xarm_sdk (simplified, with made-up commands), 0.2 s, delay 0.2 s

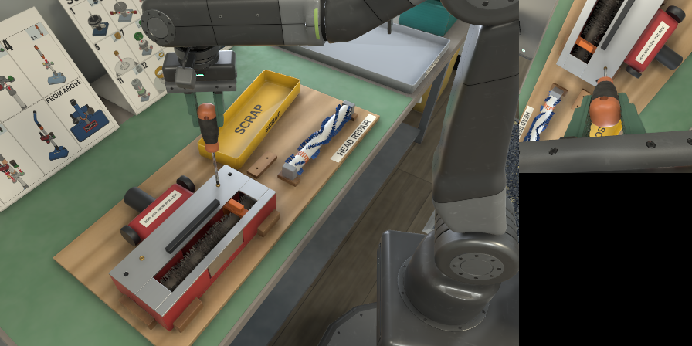R 518 -108 1119, 0 1 -100, 98 19 1, 31. Base. Camera 306 434 1600, 15 -66 -74, -98 -19 -3
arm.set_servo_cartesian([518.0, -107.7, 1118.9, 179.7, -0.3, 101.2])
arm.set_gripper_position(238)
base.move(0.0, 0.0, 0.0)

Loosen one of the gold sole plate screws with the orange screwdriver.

arm.set_servo_cartesian([519.6, -107.1, 1113.8, 179.9, 0.3, 155.4])
arm.set_gripper_position(167)
base.move(0.0, 0.2, 0.0)
